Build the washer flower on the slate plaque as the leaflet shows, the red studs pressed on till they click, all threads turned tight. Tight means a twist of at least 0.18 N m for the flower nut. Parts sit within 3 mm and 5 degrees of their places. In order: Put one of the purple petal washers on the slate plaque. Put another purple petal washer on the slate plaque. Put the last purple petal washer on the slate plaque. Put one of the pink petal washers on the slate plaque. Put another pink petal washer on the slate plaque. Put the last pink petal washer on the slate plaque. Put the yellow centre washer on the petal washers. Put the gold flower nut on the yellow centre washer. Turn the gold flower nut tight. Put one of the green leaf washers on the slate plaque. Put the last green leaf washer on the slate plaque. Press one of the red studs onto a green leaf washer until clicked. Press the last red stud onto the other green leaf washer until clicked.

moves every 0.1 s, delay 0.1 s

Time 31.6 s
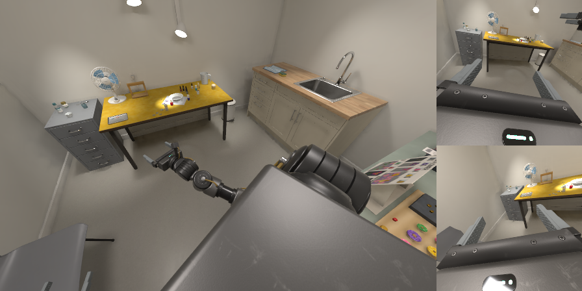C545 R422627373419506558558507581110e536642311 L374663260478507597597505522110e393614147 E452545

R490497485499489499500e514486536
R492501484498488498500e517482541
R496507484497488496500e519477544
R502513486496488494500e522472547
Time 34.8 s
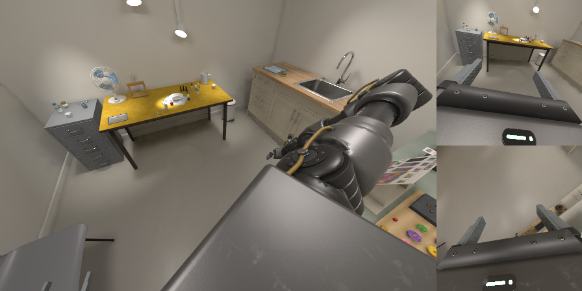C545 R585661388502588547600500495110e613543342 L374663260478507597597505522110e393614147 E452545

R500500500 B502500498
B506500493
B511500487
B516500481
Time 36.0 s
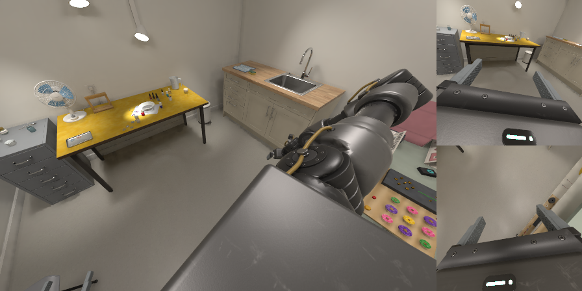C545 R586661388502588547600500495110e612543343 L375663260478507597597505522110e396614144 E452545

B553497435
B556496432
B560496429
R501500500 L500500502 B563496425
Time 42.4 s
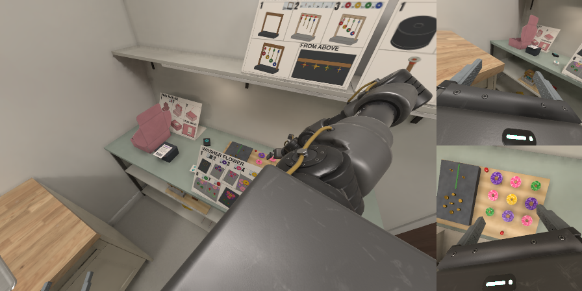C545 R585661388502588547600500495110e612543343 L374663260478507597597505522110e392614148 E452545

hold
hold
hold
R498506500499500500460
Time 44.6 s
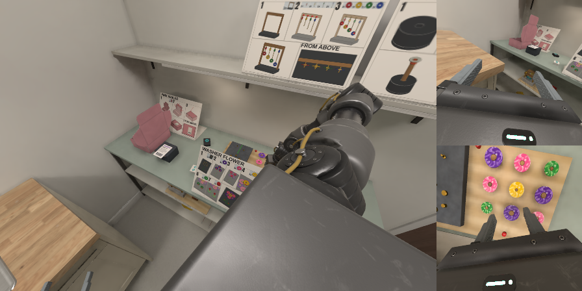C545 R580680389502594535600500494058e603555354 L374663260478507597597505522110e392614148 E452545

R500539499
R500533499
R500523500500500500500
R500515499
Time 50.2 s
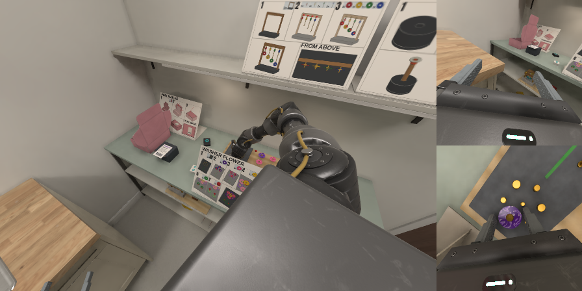C545 R521695407485594530590500544057e566579370 L374663260478507597597505522110e392614147 E452545

R501496499
R501488499
R510480499501502500500
R526477497502504501500
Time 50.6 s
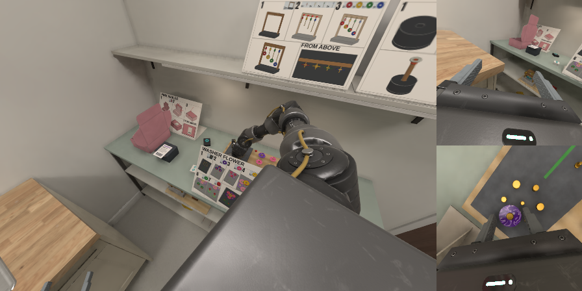C545 R521692407485594530590500544057e567578370 L374663260478507597597505522110e393614147 E452545

R543480493502506501500
R553486491502507501500
R558493491503509501500
R560497491503510501500
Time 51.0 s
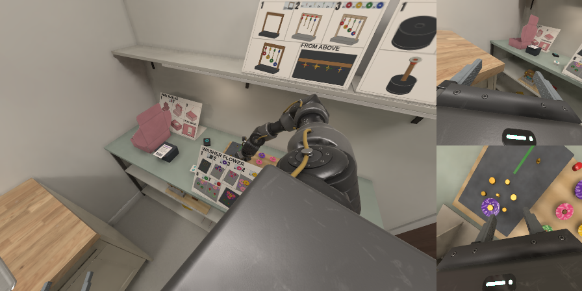C545 R541685404487593535594500534057e584569365 L374663260478507597597505522110e392614147 E452545

R559499491504510501500
R558499491504509501500
R560499491504510500500
R560498491503510501500
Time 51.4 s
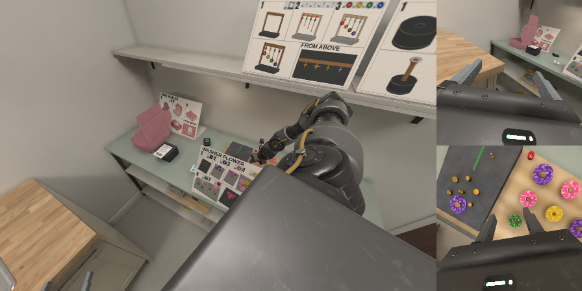C545 R562684401491591541597499523057e593565360 L374663260478507597597505522110e393614147 E452545

R560499491503510501500
R560499491503509501500
R560501491503509500500
R559503490503508500500
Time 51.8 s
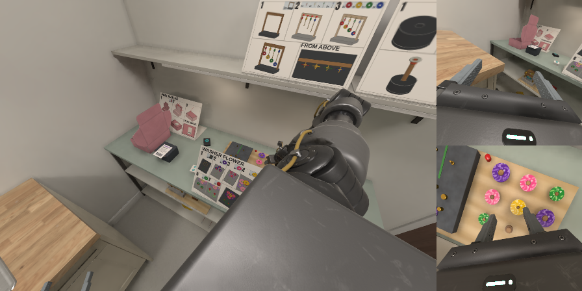C545 R586684398496589545600500510057e599560356 L374663260478507597597505522110e392614147 E452545

R551508492503506500500
R539514494
R522518496
R510517498
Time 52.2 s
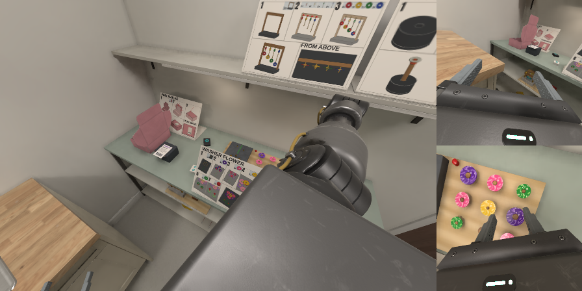C545 R604688395499588548600500503057e600563355 L374663260478507597597505522110e392614148 E452545

R502512499500500500500
R500507500
R500503499
hold
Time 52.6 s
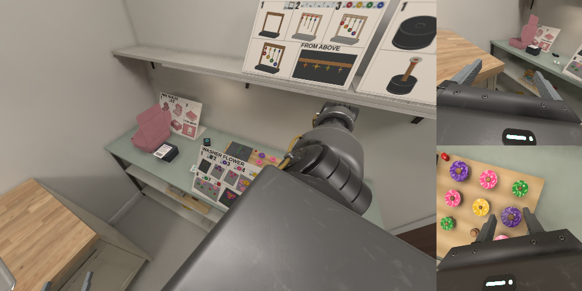C545 R606692394499588548600500503057e598569355 L374663260478507597597505522110e393614147 E452545

hold
hold
R500505501
R500509501
R499512500
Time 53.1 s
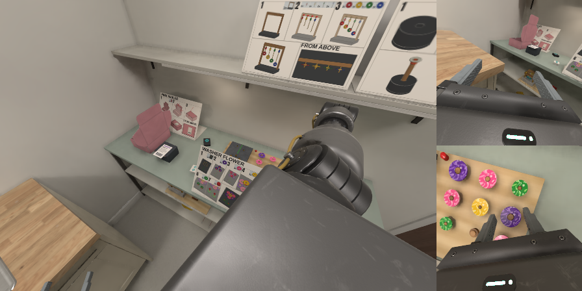C545 R606693394499588548600500503057e598570355 L374663260478507597597505522110e392614147 E452545

R500511501
R500509500
R501505500
hold
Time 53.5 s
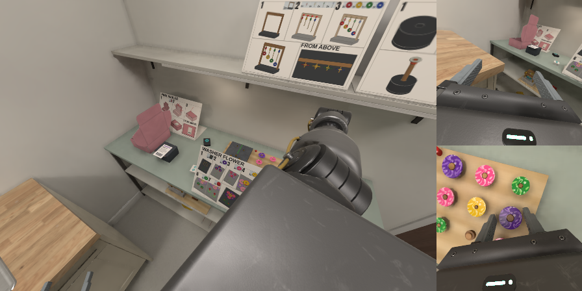C545 R606697395499588548600500503057e596574355 L374663260478507597597505522110e392614147 E452545

hold
R499500500
hold
hold
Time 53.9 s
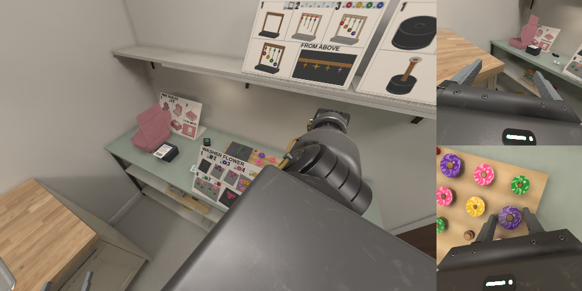C545 R606698395499588548600500503057e596575355 L374663260478507597597505522110e392614147 E452545

hold
R500500500500500500486
hold
hold
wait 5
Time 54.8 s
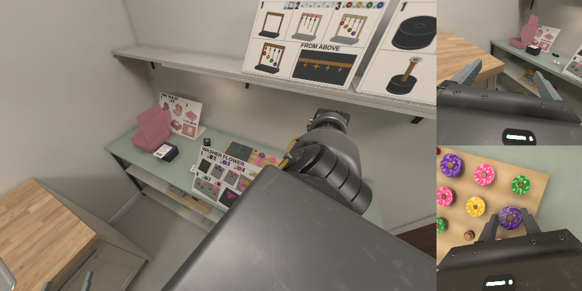C545 R606698395499588548600500503049e596575355 L374663260478507597597505522110e392614147 E452545

R500499500
R500495500
R500490500
R500485500
R497480501500499500500
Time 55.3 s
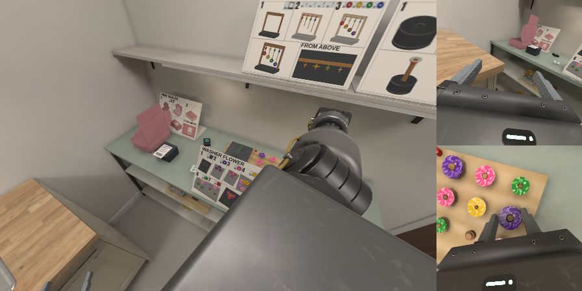C545 R605696395499588548600500503049e596573355 L374663260478507597597505522110e392614147 E452545

R483476505500495500500
R468475510500490500500
R454481514499487501500
R446488517499484501500
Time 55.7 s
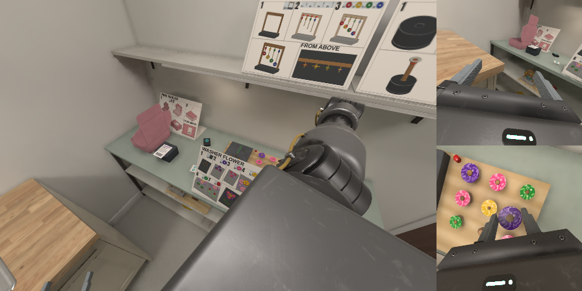C545 R599688397496588548600500509049e599564355 L374663260478507597597505522110e392614147 E452545

R442494518500483500500
R441496518500482500500
R441498517500482500500
R441498518500481500500
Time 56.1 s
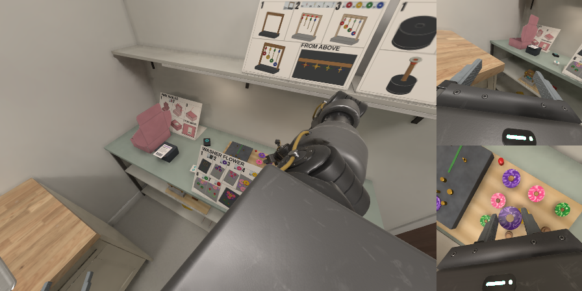C545 R577684403485588545595500531049e598563356 L374663260478507597597505522110e392614147 E452545

R440499517500482500500
R442499517500483500500
R442501517500484500500
R445504517500486500500
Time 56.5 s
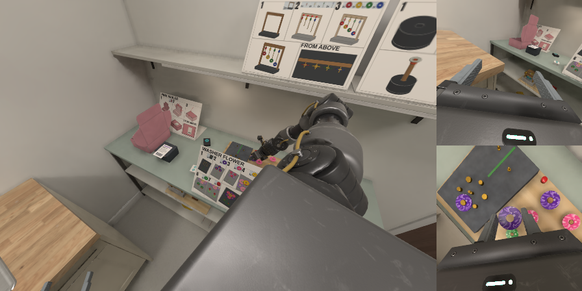C545 R554684410474588540584500554049e592567360 L374663260478507597597505522110e392614147 E452545

R455510514500491500500
R468516510e473518510
R484517505
R494514502
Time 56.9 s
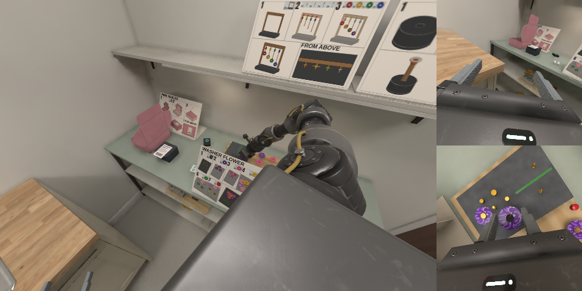C545 R536688416469588536576500565049e582574364 L374663260478507597597505522110e393614147 E452545

R501509499500500500500
R501505499
hold
hold
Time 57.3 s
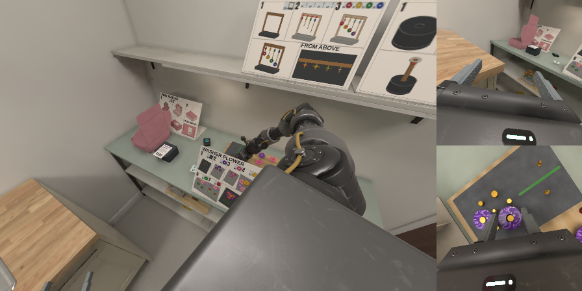C545 R534692416469588536576500565049e579578365 L374663260478507597597505522110e392614147 E452545

R500500500
hold
hold
hold
R500502499
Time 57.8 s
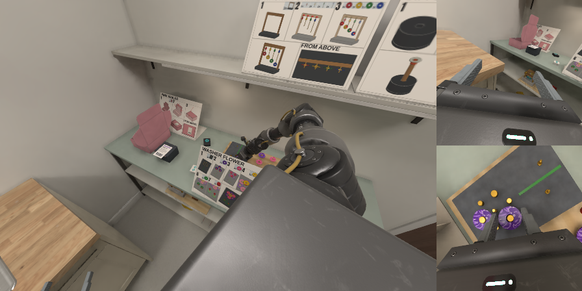C545 R534692416469588536576500565049e578578365 L374663260478507597597505522110e393614147 E452545

R500504499
R500504500
R500503501
R500503500
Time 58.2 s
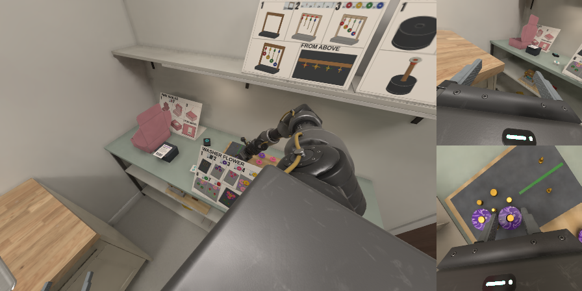C545 R534694416469588536576500565049e578579365 L374663260478507597597505522110e393614147 E452545

R500503500
R500502500
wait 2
R500500500500500500510
R500500500500500500508
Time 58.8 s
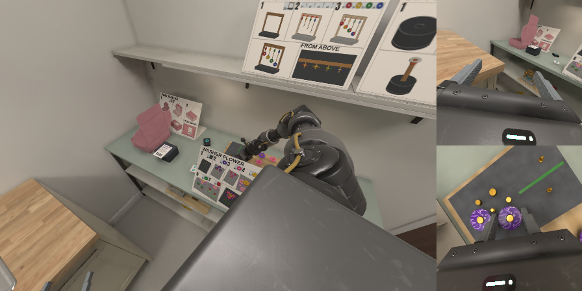C545 R535695416469588536576500565049e577580365 L374663260478507597597505522110e393614148 E452545

hold
hold
hold
hold
R500496500
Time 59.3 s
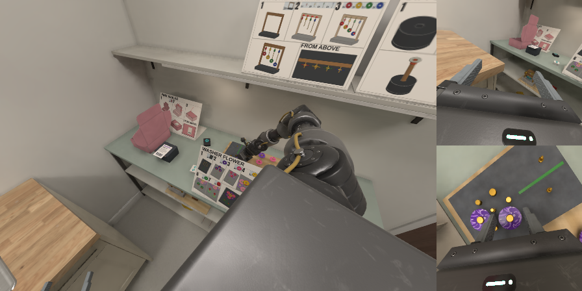C545 R535695416469588536576500565057e577580365 L374663260478507597597505522110e393614147 E452545

R501488500500501500500
R510480503500505500500
R525476507500511500500
R538479511501516500500
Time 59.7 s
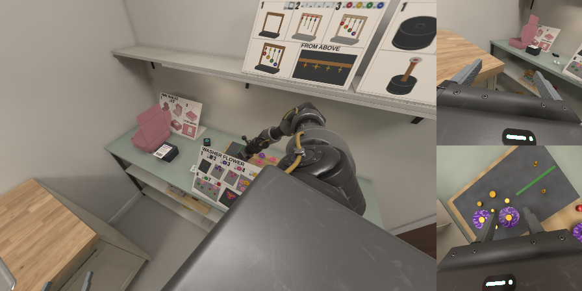C545 R537689417471588538579500562057e580576365 L374663260478507597597505522110e393614147 E452545

R546486513501519501500
R549493514501521501500
R549497515501521500500
R550499514501520500500
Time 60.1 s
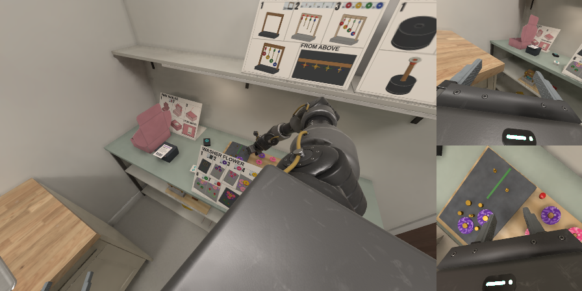C545 R555684422481587545592500539057e587571363 L374663260478507597597505522110e392614148 E452545

R551501514501520500500
R548507513501518500500
R538514510500513500500
R524518506500507500500
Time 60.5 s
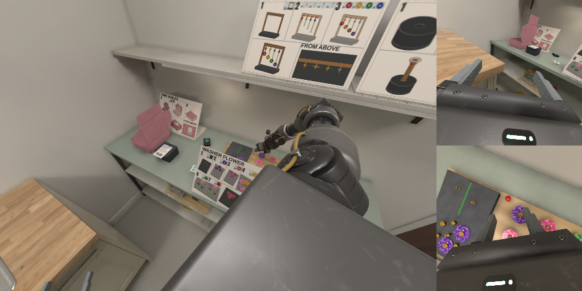C545 R574686428493587549599500514057e589571361 L374663260478507597597505522110e392614148 E452545

R511517503
R502512501
R500507500
R500503499
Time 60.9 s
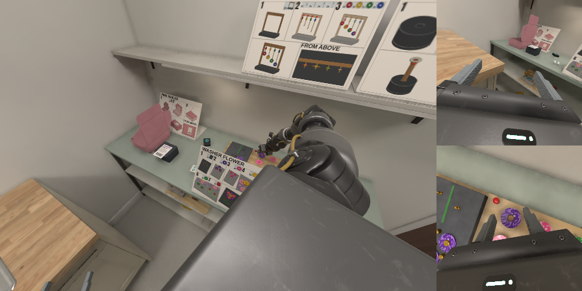C545 R578692429495587549599500510057e586577361 L374663260478507597597505522110e393614147 E452545

hold
hold
hold
R500505500
R499509500
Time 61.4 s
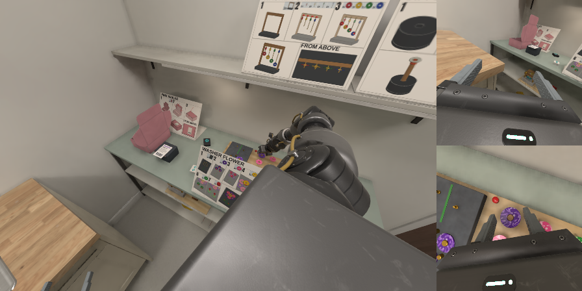C545 R578692429495587549599500510057e586578361 L374663260478507597597505522110e392614147 E452545

R499512499
R500511500
R500509500
R500505500
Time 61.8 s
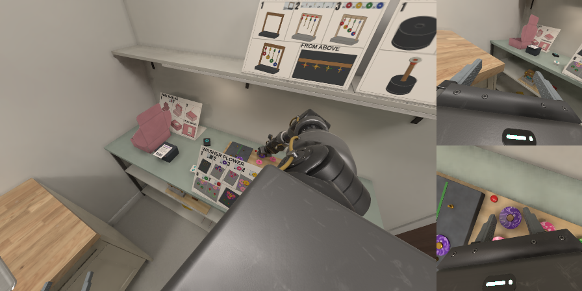C545 R578696429495587549599500510057e584582361 L374663260478507597597505522110e393614147 E452545

hold
hold
R500500500
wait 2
R500500500500500500486
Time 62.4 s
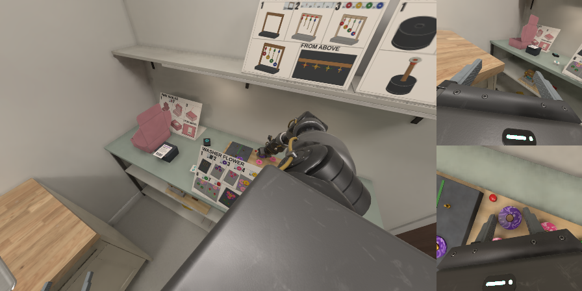C545 R578698429495587550599500510057e583584361 L374663260478507597597505522110e393614147 E452545

hold
hold
hold
R500497500
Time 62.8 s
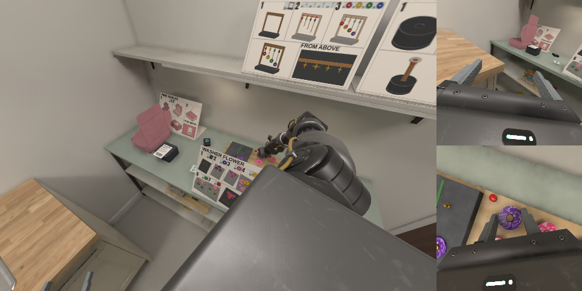C545 R578698429495587549599500510049e583584361 L374663260478507597597505522110e393614147 E452545

R500493500
R500487500
R499483499
R491478499500498500500
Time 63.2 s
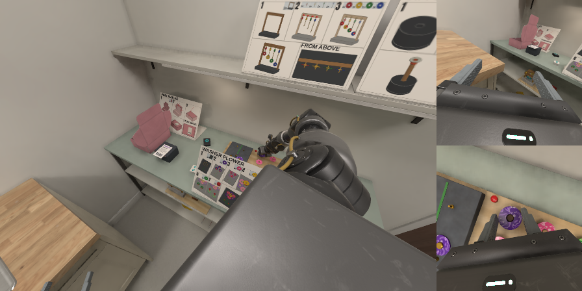C545 R578695428495587550599500510049e584581361 L374663260478507597597505522110e393614147 E452545

R478475498500495500500
R462478497500492500500
R450483497500490500500e496486506
R443490497500488500500
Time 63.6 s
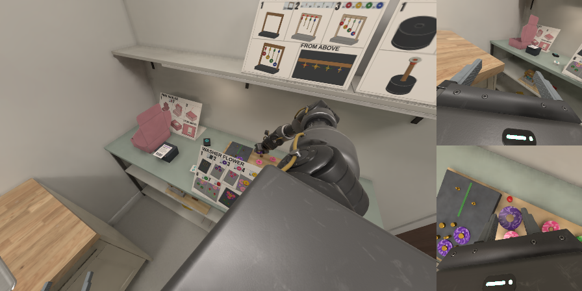C545 R568686428491587549598500518049e588573362 L374663260478507597597505522110e392614148 E452545

R441494497500487500500
R440498495500487500500
R441499495500488500500
R442500495500488500500
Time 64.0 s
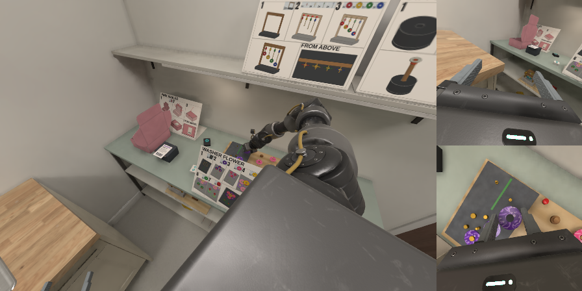C545 R545684426483586547594500534049e583573364 L374663260478507597597505522110e393614147 E452545

R442502495500489500500
R450508496500491501500
R464515497
R480517498500498500500
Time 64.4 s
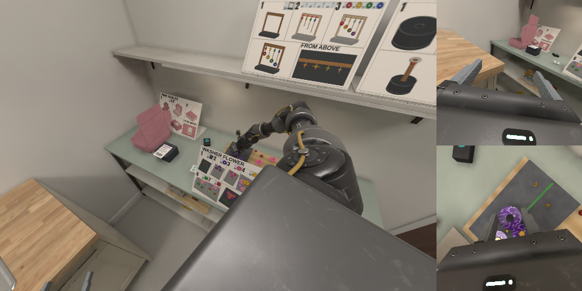C545 R524686425476586544588500547049e574577368 L374663260478507597597505522110e393614147 E452545

R492515499
R499510500
R501507500
hold
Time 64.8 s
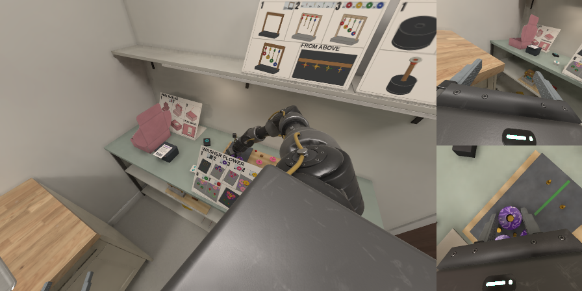C545 R520691424476586544588500547049e568582368 L374663260478507597597505522110e392614147 E452545

hold
hold
R500500499
R500502499
R500503499
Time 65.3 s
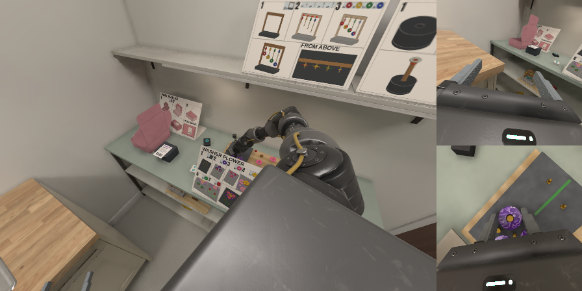C545 R520692424476586544588500547049e568583368 L374663260478507597597505522110e393614147 E452545

R499504500
R500504500
R500504500
R501503500
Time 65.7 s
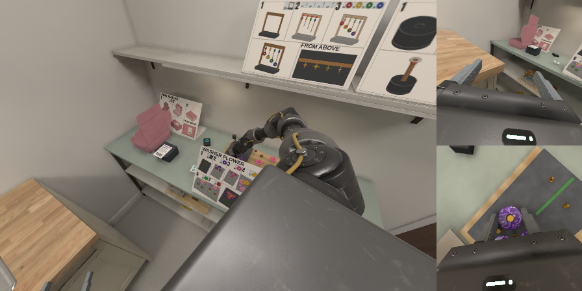C545 R520694424476587544588500547049e567584368 L374663260478507597597505522110e393614147 E452545

R500503500
hold
hold
R500500500500500500510
R500500500500500500508
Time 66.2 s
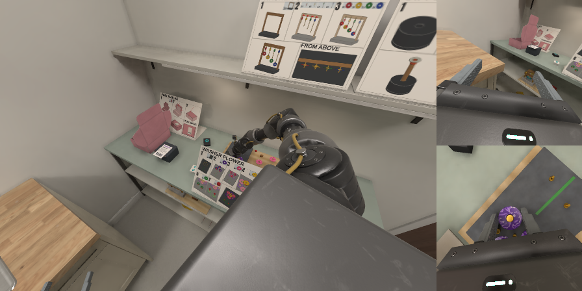C545 R520694424476586544588500547049e567585368 L374663260478507597597505522110e393614147 E452545

hold
hold
R500499500
R501493500
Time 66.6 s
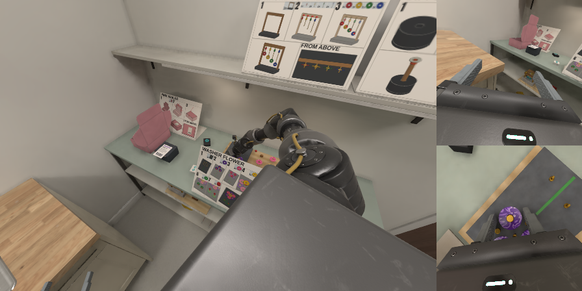C545 R520694424476586544588500547057e567585368 L374663260478507597597505522110e393614147 E452545

R503485498
R514479492499503500500
R525477485499505500500
R538482479499508500500
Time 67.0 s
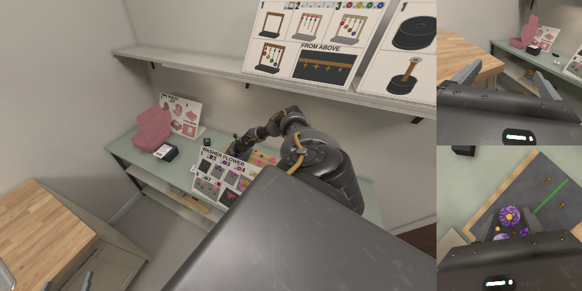C545 R522690423477587544589500546057e571580367 L374663260478507597597505522110e393614147 E452545

R545489474498510500500
R549495472498511500500
R549498471498511499500
R550499471498512499500
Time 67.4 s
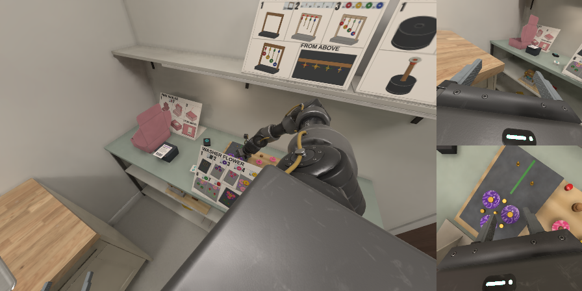C545 R538684414483588545594501535057e584572364 L374663260478507597597505522110e392614148 E452545

R549499471498512500500
R549499471498513500500
R549500471498513500500
R549500472498512499500
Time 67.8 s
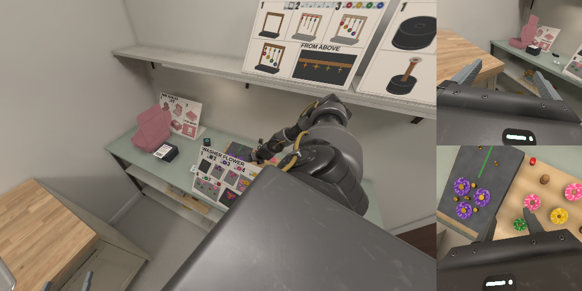C545 R558684402491589545598501518057e594566359 L374663260478507597597505522110e393614147 E452545

R550500471498512499500
R549500471498511500500
R549501471498510500500
R548503472498509500500
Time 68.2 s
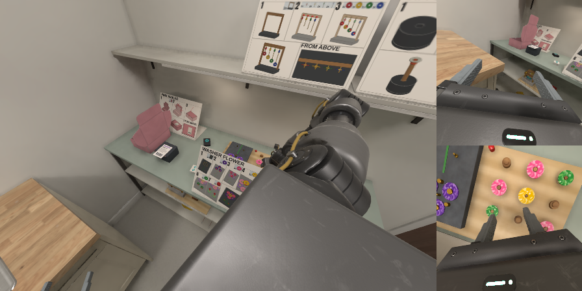C545 R578684391499590544600500502057e600560355 L374663260478507597597505522110e393614147 E452545

R544506474499507499500
R533513480
R521518487500501500500
R510517494
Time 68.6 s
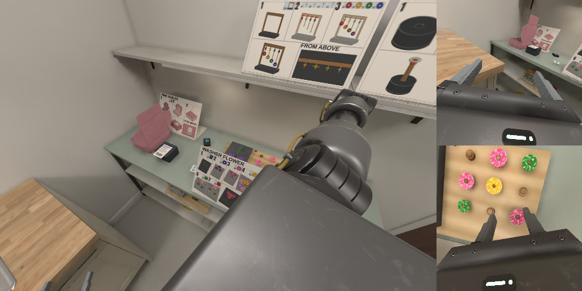C545 R595686381504591542600500492057e602560354 L374663260478507597597505522110e392614148 E452545

R503512498
R500508500
R500505500
hold
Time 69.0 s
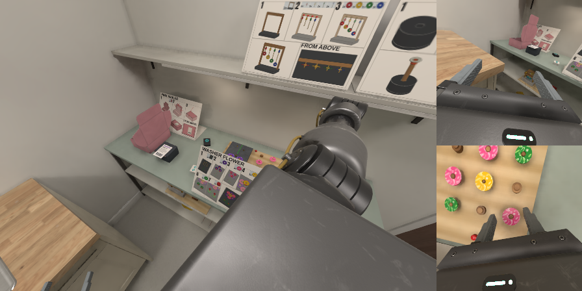C545 R598692379503591542600500492057e600565354 L374663260478507597597505522110e392614147 E452545

R500500500
hold
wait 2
R500504500500500500495
R500509500
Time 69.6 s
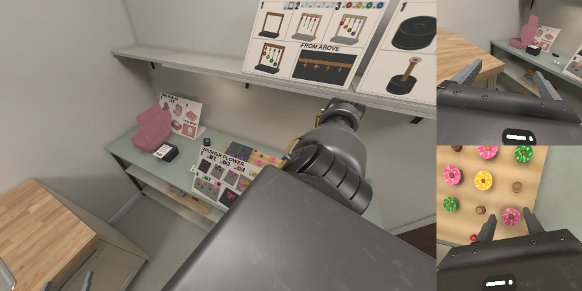C545 R598693379503591542600500492057e600566354 L374663260478507597597505522110e393614147 E452545

R500512499
R500511500
R500509500
R500506500
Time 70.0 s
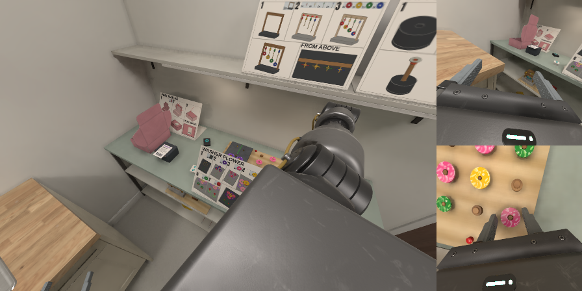C545 R598697379503591542600500492052e599569355 L374663260478507597597505522110e392614147 E452545

hold
hold
hold
R500500500500500500485
hold
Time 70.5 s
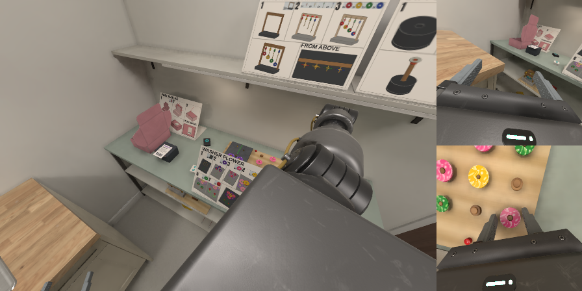C545 R598698379503591542600500492052e598571355 L374663260478507597597505522110e393614147 E452545

hold
hold
R500497500
R500493500
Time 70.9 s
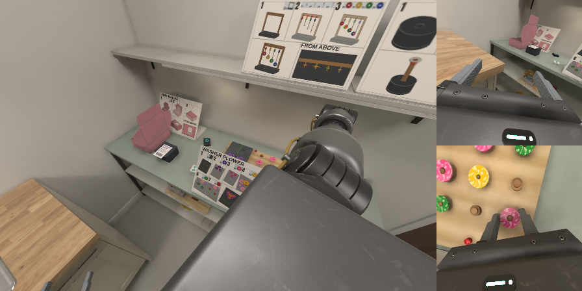C545 R598698379503591542600500492043e598571355 L374663260478507597597505522110e393614147 E452545

R500487500
R499483500
R491478503500498500500
R478475510500495500500
